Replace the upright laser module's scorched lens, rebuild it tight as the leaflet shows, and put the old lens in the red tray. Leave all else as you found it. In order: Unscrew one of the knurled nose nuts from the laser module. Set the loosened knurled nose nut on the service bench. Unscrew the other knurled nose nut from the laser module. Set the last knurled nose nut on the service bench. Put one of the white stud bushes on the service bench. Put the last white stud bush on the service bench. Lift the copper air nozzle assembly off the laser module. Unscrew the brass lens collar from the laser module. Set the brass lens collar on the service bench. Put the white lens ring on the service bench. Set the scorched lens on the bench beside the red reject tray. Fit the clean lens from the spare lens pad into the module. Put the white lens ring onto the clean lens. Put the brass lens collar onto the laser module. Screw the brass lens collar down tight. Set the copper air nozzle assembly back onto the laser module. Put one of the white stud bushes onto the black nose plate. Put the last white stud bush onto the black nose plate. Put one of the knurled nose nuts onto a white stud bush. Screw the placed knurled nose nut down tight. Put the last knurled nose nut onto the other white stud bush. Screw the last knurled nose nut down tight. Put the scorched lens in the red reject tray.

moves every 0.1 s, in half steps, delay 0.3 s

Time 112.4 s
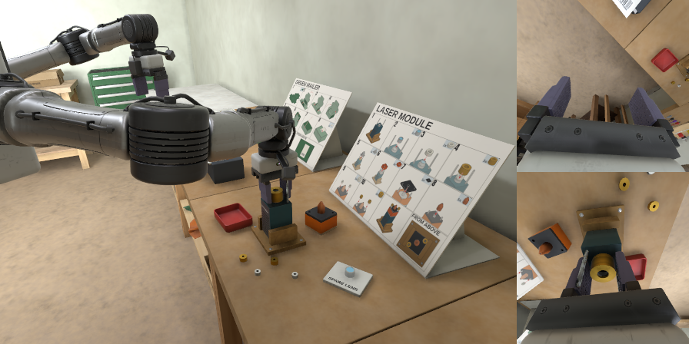C523 R508591429500600500409500458036e472529357 L421540502500600500578500437094e353504546

R500500500500450500500
R500500500500402500500
R500500500500380500500
R500500500500378500500
R500500500500378500500
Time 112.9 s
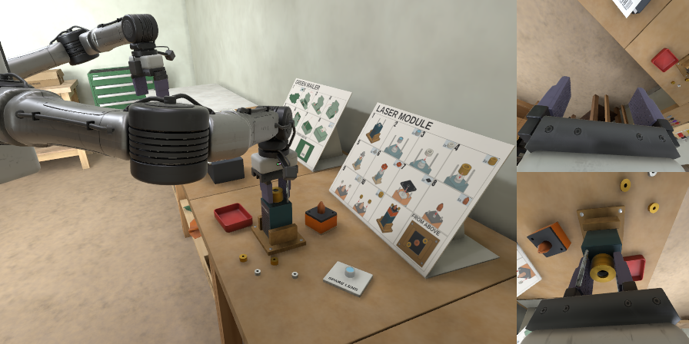C523 R508591429500600500411500455034e472529357 L421540502500600500578500437094e353504546

R500500500500386500500
R500500500500418500500
R500500500500454500510
R500500500500480500506
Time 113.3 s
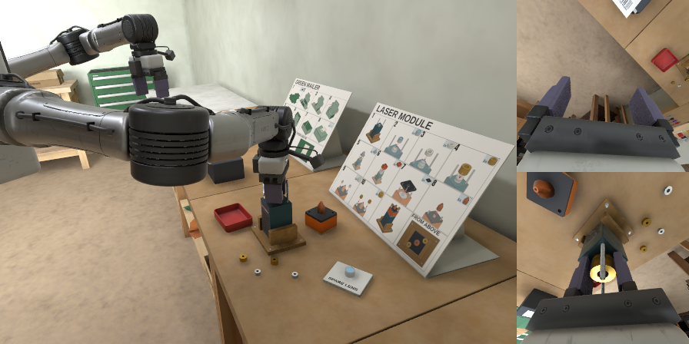C523 R507591429500600500487500401034e472530357 L421540502500600500578500437094e353504546

R500500500500500500500
R500500500500546500500
R500500500500594500500e502494500
R500500500500618500500
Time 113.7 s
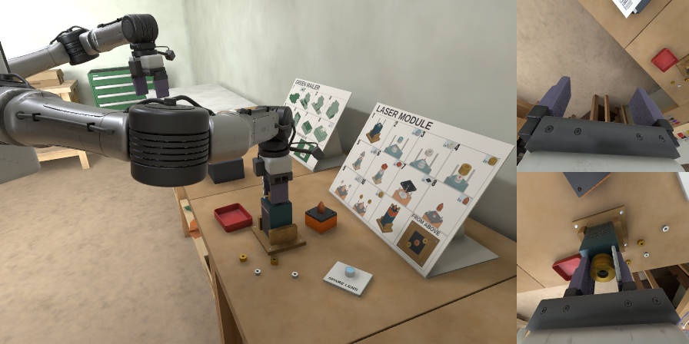C523 R507591429500600500528500404038e472530357 L421540502500600500578500437094e353504546

R500500502500622500500
R500500500500620500500
R500500500500612500500
R500500500500582500500
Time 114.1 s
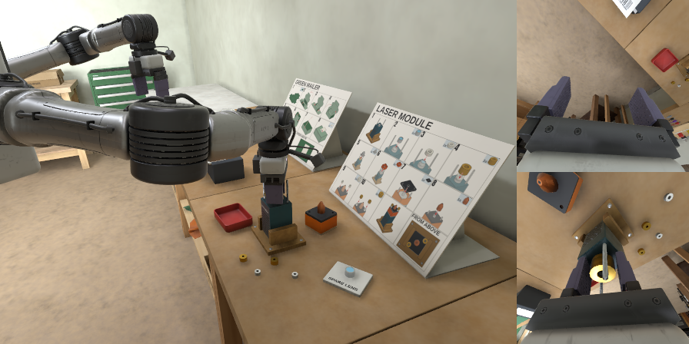C523 R508591429500600500474500404040e472529357 L421540502500600500578500437094e353504546

R500500500500548500485
R500500500500522500500
R500500500500500500500
R500500500500452500500
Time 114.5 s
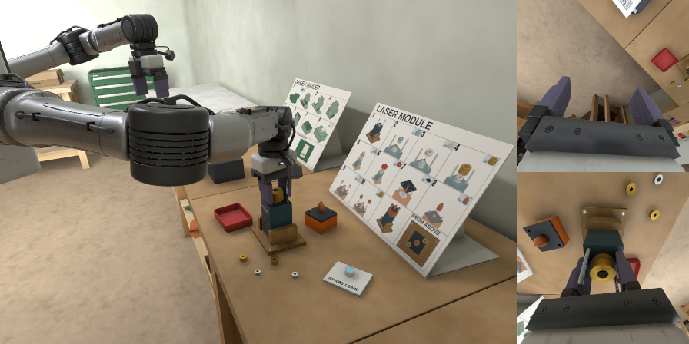C523 R507591429500600500414500449040e472530357 L421540501500600500578500437094e353504546

R500500500500406500500
R500500500500382500500
R500500500500378500500
R500500500500378500500e502494500
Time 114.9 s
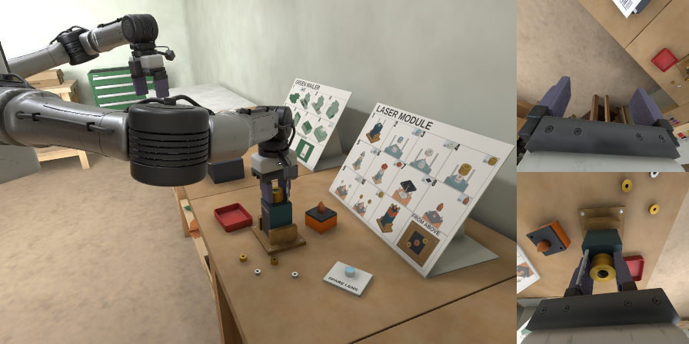C523 R507591429500600500412500453034e472530357 L421540501500600500578500437094e353504546

R500500500500386500500
R500500500500418500500
R500500500500454500510
R500500500500480500507
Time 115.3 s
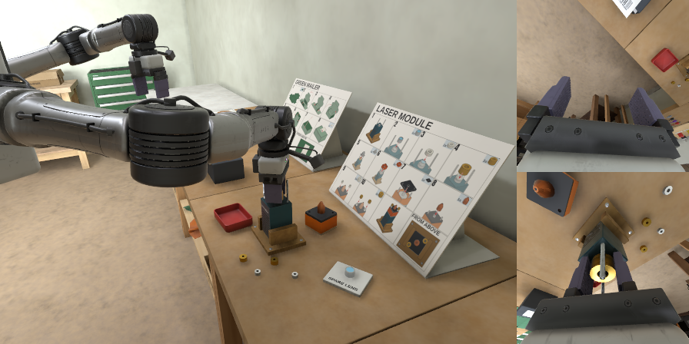C523 R507591429500600500476500403034e472530357 L421540501500600500578500437094e353504546

R500500500500500500500
R500500502500546500500
R500500500500594500500
R500500500500618500500
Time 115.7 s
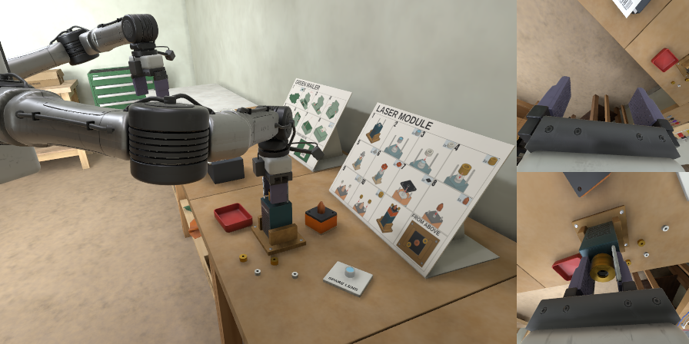C523 R507591429500600500528500404034e472529357 L421540502500600500578500437094e353504546

R500500500500622500500
R500500500500620500500
R500500500500612500500
R500500500500582500500
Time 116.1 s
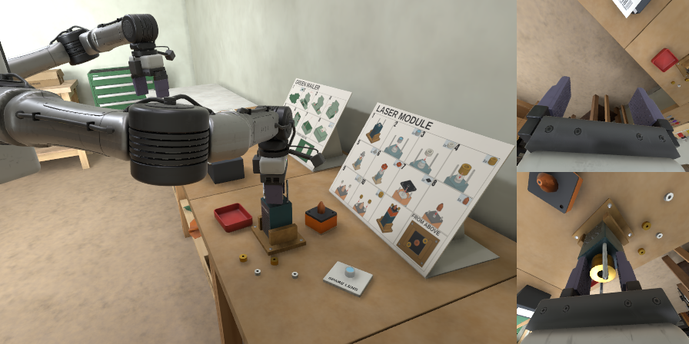C523 R507591429500600500473500404041e472530357 L421540502500600500578500437094e353504546

R500500500500546500485
R500500500500520500500
R500500500500500500500
R500500500500454500500e502494502
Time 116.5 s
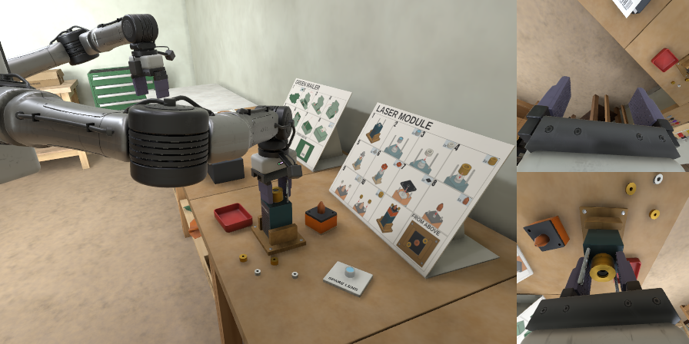C523 R507591429500600500414500449041e472530357 L421540502500600500578500437094e353504546

R500500500500406500500
R500500500500382500500
R502500500498378500500
R502500500500378500490
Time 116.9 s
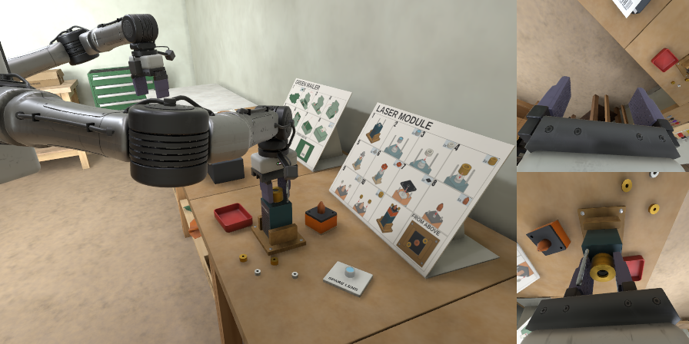C523 R507591429500600500412500453033e472530357 L421540502500600500578500437094e353504546

R502500500500386500500
R502502500500418500500
R502502500500454500510
R502502502500480500507
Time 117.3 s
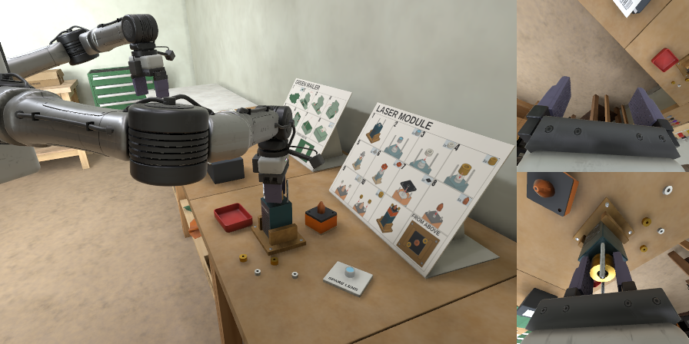C523 R507591429500600501487500401033e472530357 L421540501500600500578500437094e353504546

R502502502500500500500
R500500502500548500500
R498498500500594500500
R500500498498618500500e502494500
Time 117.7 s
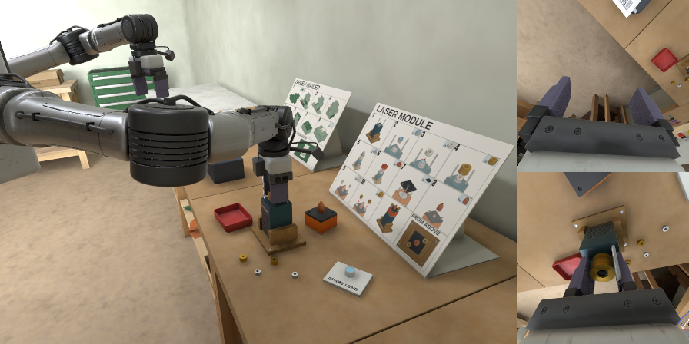C523 R508591429500600500528500404039e472530357 L421540501500600500578500437094e353504546

R500502498498622500500
R500498502500620500500
R500500500500612500500
R500500500500582500500
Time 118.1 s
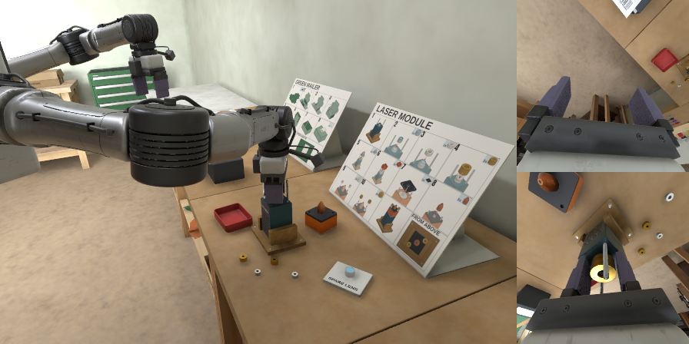C523 R507591429500600500474500404040e472530357 L421540502500600500578500437094e353504546

R500500500500548500485
R500500500500522500500
R500500500
hold
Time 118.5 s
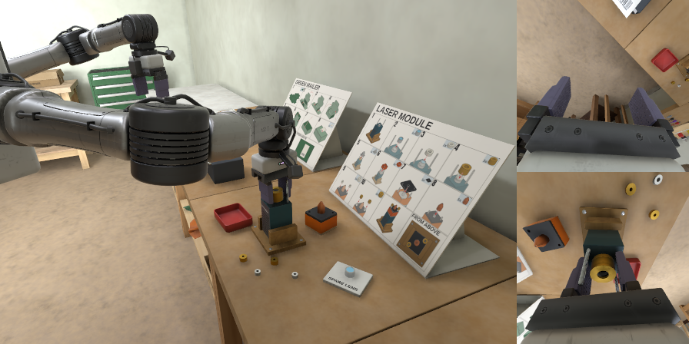C523 R508591429500600500417500445040e472530357 L421540502500600500578500437094e353504546

R500500500500500500500
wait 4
R500500500500450500500
R500500500500402500500
R500500500500380500500
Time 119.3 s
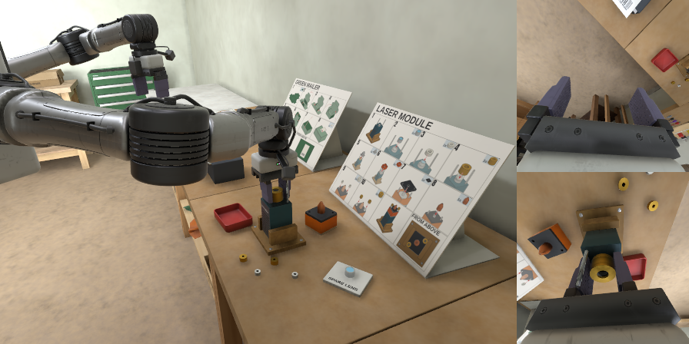C523 R507591429500600500409500458034e472530357 L421540502500600500578500437094e353504546

R500500500500378500500
R500500500500378500500
R500500500500386500500e502494500
R500500500500418500500
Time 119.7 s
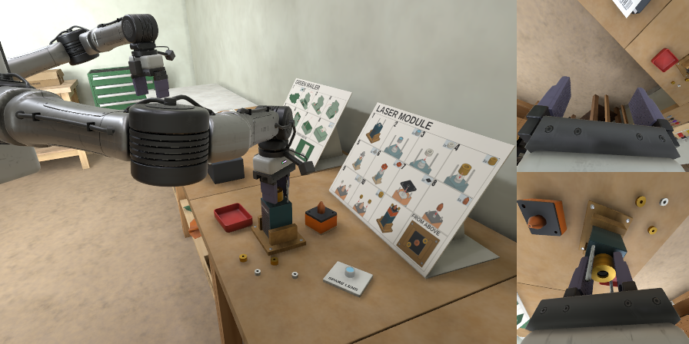C523 R507591429500600500446500416034e472530357 L421540502500600500578500437094e353504546

R500500500500454500510
R500500500500480500507
R500500502500500500500
R500500502500546500500
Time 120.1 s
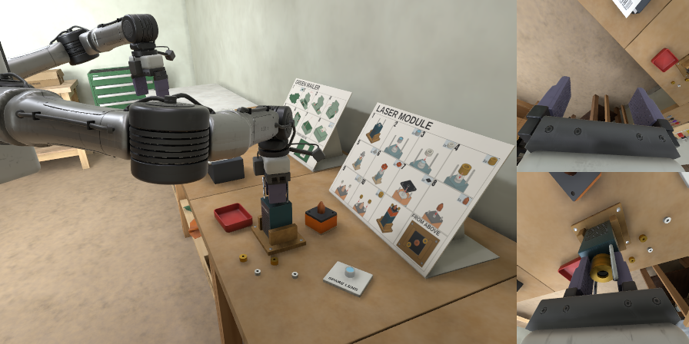C523 R507591429500600500520500402034e472529357 L421540501500600500578500437094e353504546

R500500500500594500500
R500500498500618500500
R500500498500622500500
R500500500500620500500
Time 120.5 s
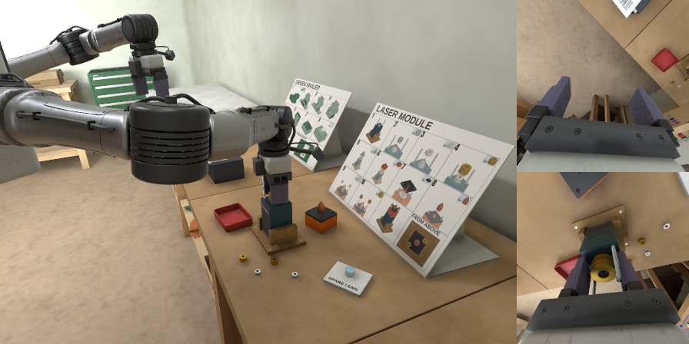C523 R507591429500600500516500401044e472529357 L421540502500600500578500437094e353504546

R500500502500614500500
R500500500500582500500
R500500500500546500485
R500500500500520500500
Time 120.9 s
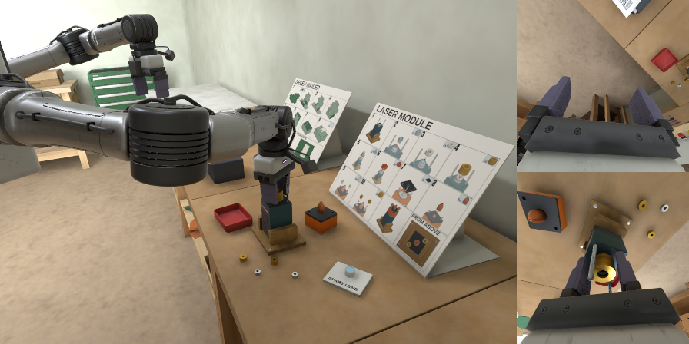C523 R507591429500600500435500424041e472530357 L421540501500600500578500437094e353504546

R500500500500500500500
R500500500500454500500
R500500500500406500500e502496502
R500500500500382500500
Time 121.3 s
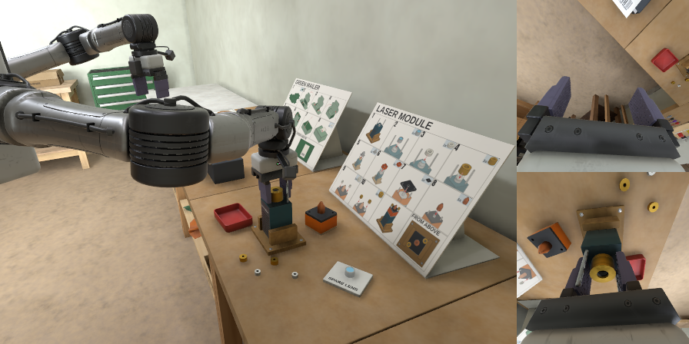C523 R507591429500600500410500456041e472530357 L421540501500600500578500437094e353504546

R500500500500378500500
R502500500500380500500
R502500500500386500500
R502500500500418500500
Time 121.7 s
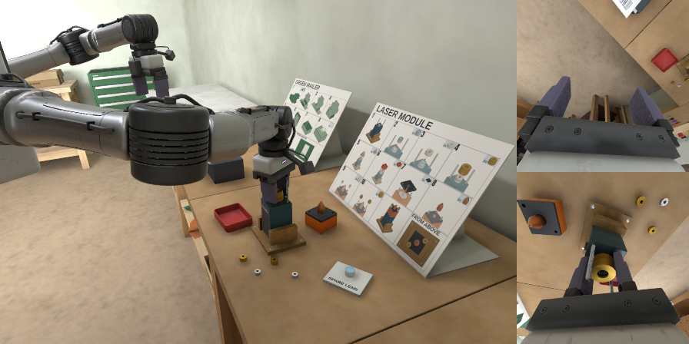C523 R507591429500600500446500416034e472529357 L421540501500600500578500437094e353504546

R502500502500452500510
R500500502500478500507
R500500502500500500500
R502500502500548500500
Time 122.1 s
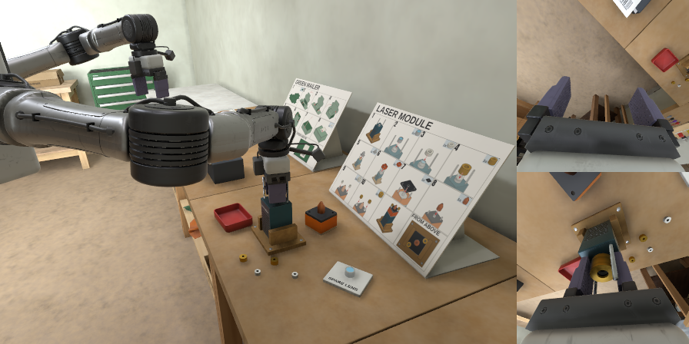C523 R507591429500600500520500402034e472530357 L421540501500600500578500437094e353504546

R500500500500594500500
R500500498500618500500e502494500
R500500498500622500500
R500500502500622500500
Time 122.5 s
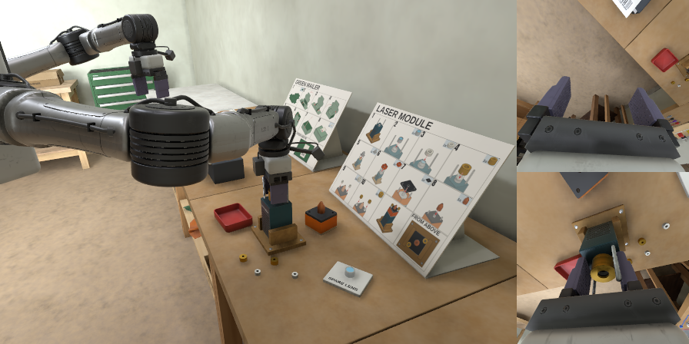C523 R507591429500600500524500403043e472530357 L421540501500600500578500437094e353504546

R500500500500614500500
R500500500500582500500
R500500500500546500485
R500500500500520500500
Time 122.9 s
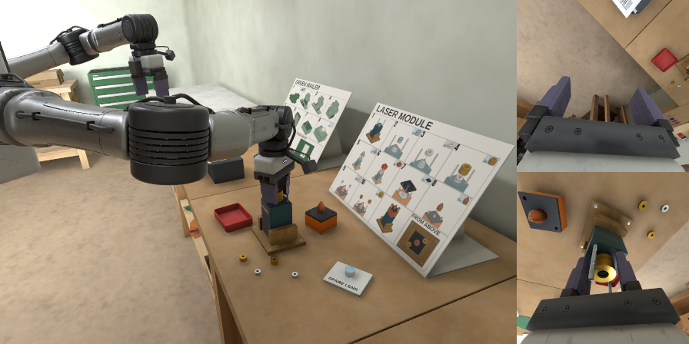C523 R508591429500600500435500424041e472529357 L421540501500600500578500437094e353504546

R500500500500500500500
R500500500500452500500
R500500500500406500500
R500500500500382500500
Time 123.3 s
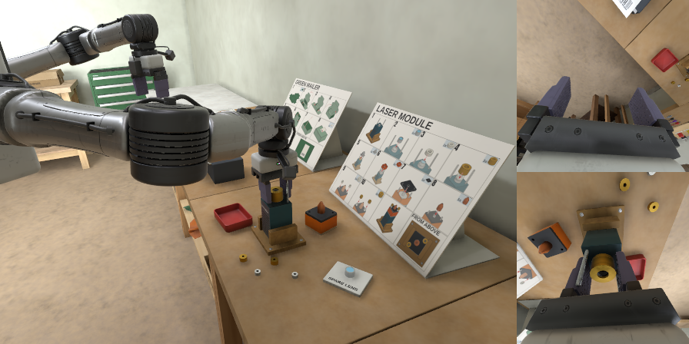C523 R508591429500600500410500457041e472530357 L421540502500600500578500437094e353504546

R500500500500378500500
R500500500500380500500
R500500500500386500490e502496502
R500500500500418500500
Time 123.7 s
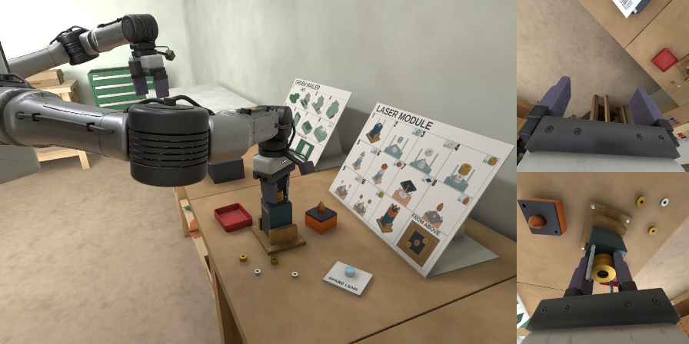C523 R507591429500600500437500422034e472530357 L421540501500600500578500437094e353504546

R500500500500454500510
R500500500500480500507
R500500500500500500500
R500500500500546500500
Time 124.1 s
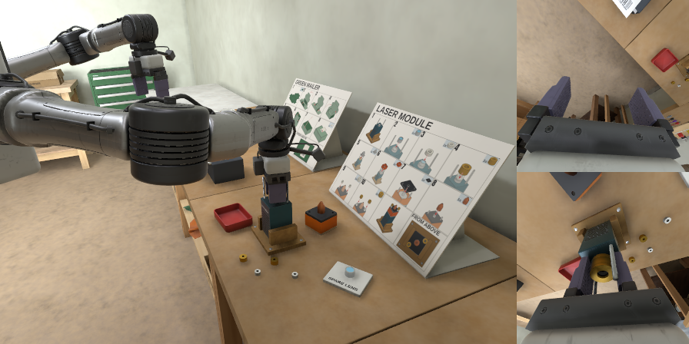C523 R507591429500600500520500402034e472529357 L421540501500600500578500437094e353504546

R500500500500594500500
R500500500500618500500
R500500500500622500500
R500500500500620500500
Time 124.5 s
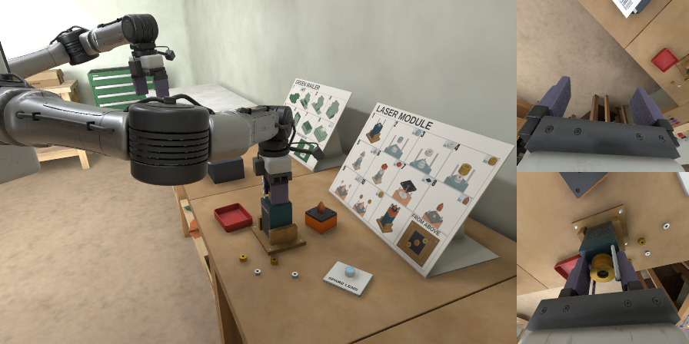C523 R507591429500600500516500401044e472529357 L421540502500600500578500437094e353504546

R500500500500614500500
R500500500500582500500e502496502
R500500500500546500485
R500498502500520500500
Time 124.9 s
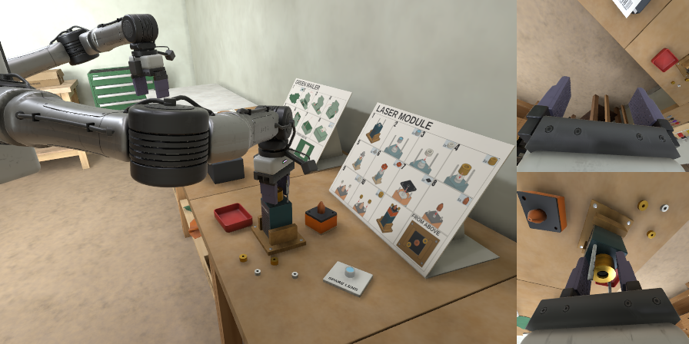C523 R507591429500600500435500424041e472530357 L421540502500600500578500437094e353504546

R500500500500508500500
hold
hold
hold
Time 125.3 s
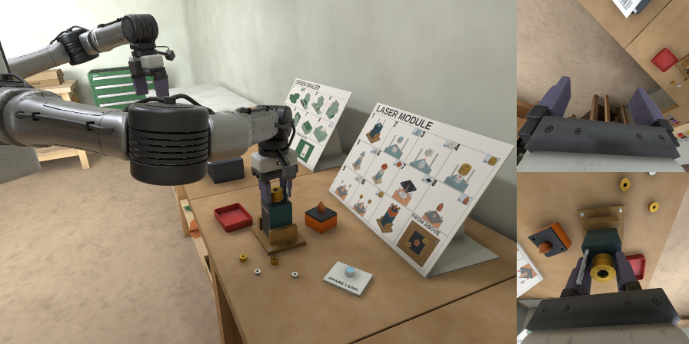C523 R508591429500600500410500457041e472529357 L421540502500600500578500437094e353504546

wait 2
R500500500500450500500
R500500500500402500500
R500500500500380500500
R500500500500378500500
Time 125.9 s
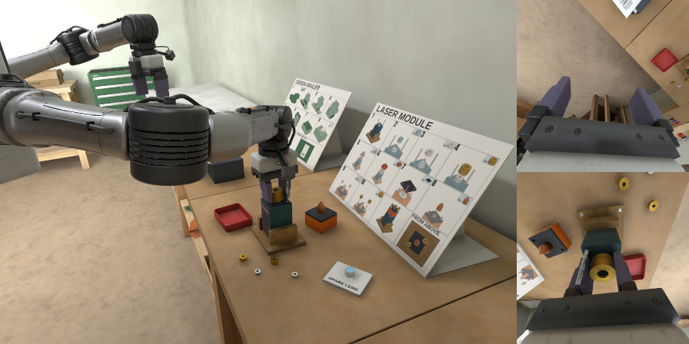C523 R507591429500600500409500458034e472529357 L421540502500600500578500437094e353504546

R500500500500378500500
R500500500500388500500
R502500500500418500500
R502500500500454500510
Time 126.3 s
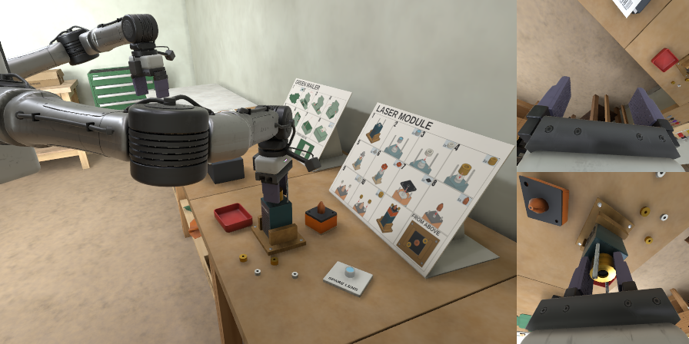C523 R507591429500600500456500410034e472530357 L421540501500600500578500437094e353504546

R500500500500478500507e502492500
R500500502500500500500
R500500502500548500500
R500500502500594500500
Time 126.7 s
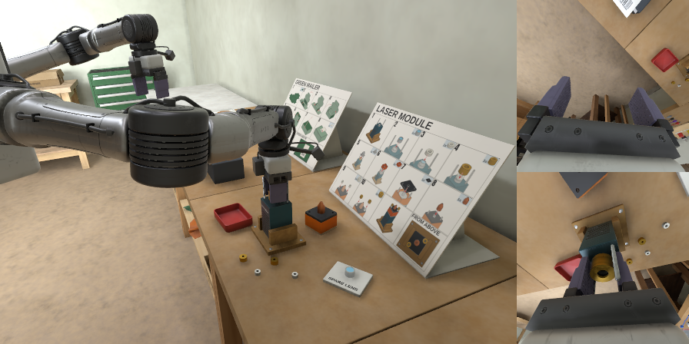C523 R507591429500600500526500403034e472530357 L421540501500600500578500437094e353504546

R502500500500618500500
R502500500500622500500
R500500498500620500500
R498500500500614500500
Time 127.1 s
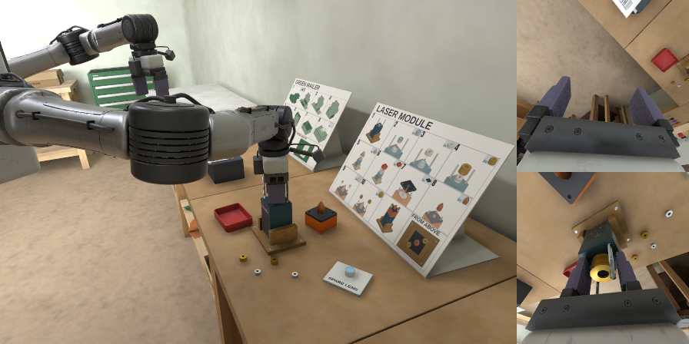C523 R507591429500600500495500400041e472529357 L421540502500600500578500437094e353504546

R500500500500582500500
R500500500500546500485
R500500500500522500500
R500500500500500500500
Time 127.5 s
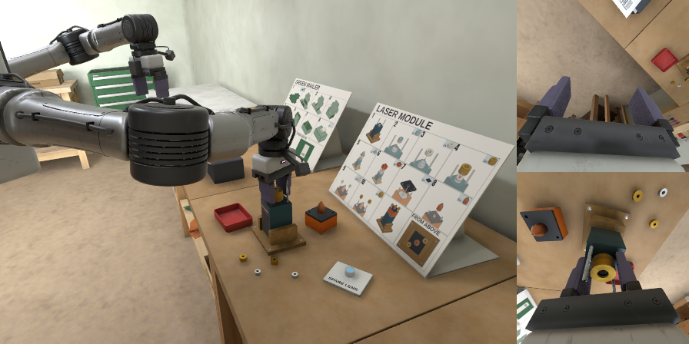C523 R507591429500600501421500439041e472530357 L421540502500600500578500437094e353504546

R500500500500452500500
R500498500500406500500
R500498500500382500500
R500498500500378500500e502496502
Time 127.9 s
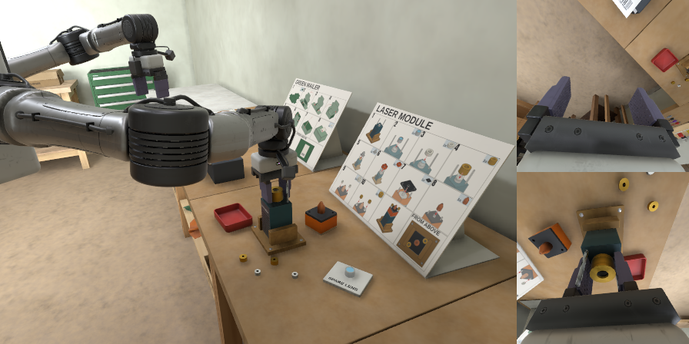C523 R507591429500600500410500457036e472530357 L421540502500600500578500437094e353504546

R500496500500380500490
R500496500500386500500
R500496500500418500500
R500496500500454500500
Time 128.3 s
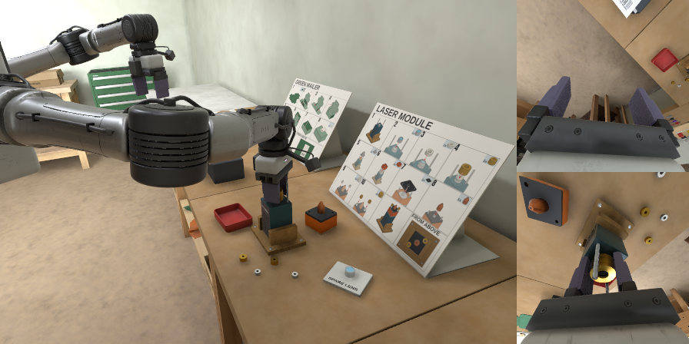C523 R508591429500600500466500406034e472530357 L421540502500600500578500437094e353504546

R500500500500480500500
R500500500500492500500
hold
hold
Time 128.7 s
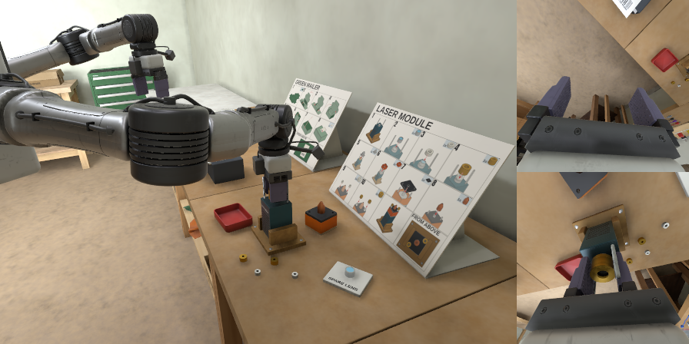C523 R508590429500600500525500403034e472529357 L421540502500600500578500437094e353504546

R500494500500514500500
R500488500500528500500
R500482500500544500500
R500474500500552500500
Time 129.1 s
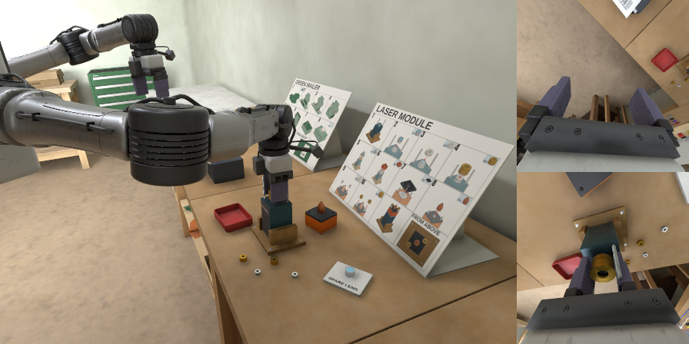C523 R508590429500600500529500404034e472530357 L421540502500600500578500437094e353504546

R500464500500552500500
R502456498498546500500
R506440490500536500500
R514432479500530500500
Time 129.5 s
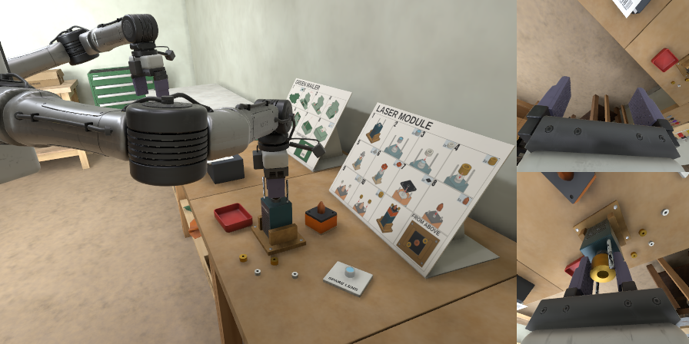C523 R507587429500600500501500400034e472529356 L421540502500600500578500437094e353504546

R522450460500536500500
R529484447500548500500
R534524438500556500500
R536556437500556500500
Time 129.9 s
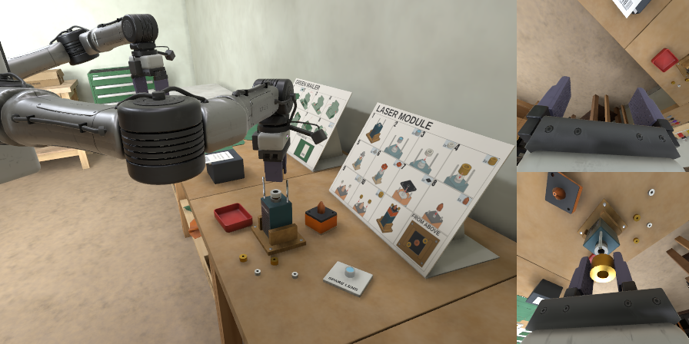C523 R509575427500600500472500404034e471527354 L421540502500600500578500437094e353504546

R531582444500550500500
R525598456500542500500
R519612465500530500500
R513616475500522498500
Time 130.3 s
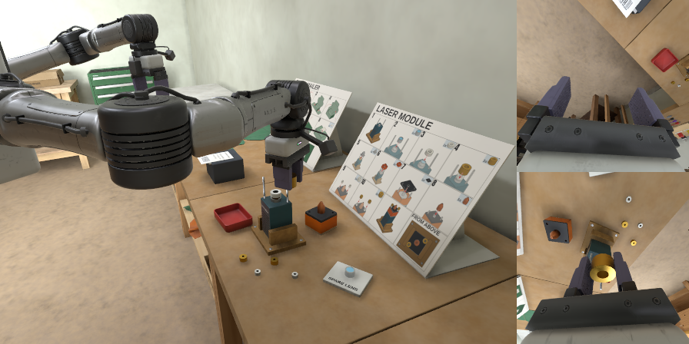C523 R515578415500600500439500421034e467526349 L421540501500600500578500437094e353504546

R507606486500514498500
R505590493500506500500
R502566498500502500500e515512521
R500548500
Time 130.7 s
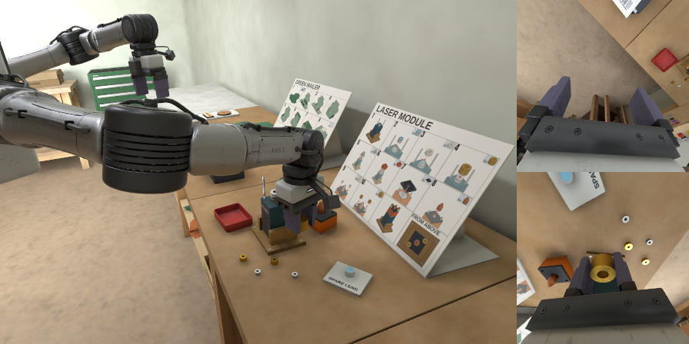C523 R520601407500600500421500439034e468529349 L421540502500600500578500437094e353504546

R502528502
R500520498500500500512
R500510500
hold
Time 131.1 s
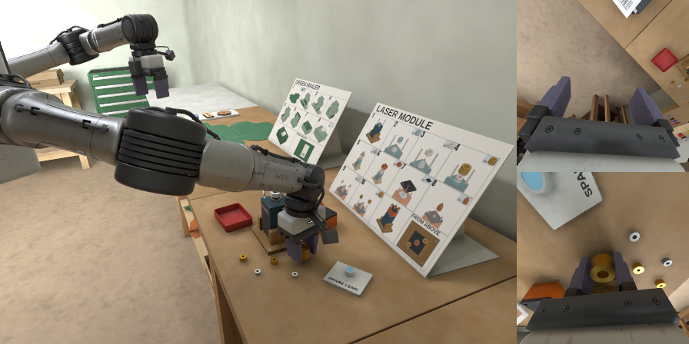C523 R520615406500600500419500441034e470532354 L421540502500600500578500437094e353504546

hold
hold
hold
R500474498
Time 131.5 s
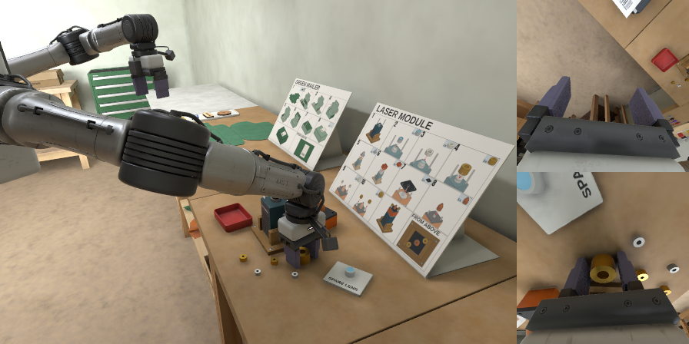C523 R520619406500600500419500441046e470533355 L421540501500600500578500437094e353504546

R500444500500500500491
R499408504500498500500
R494386511500492500500
R488372521500486500500
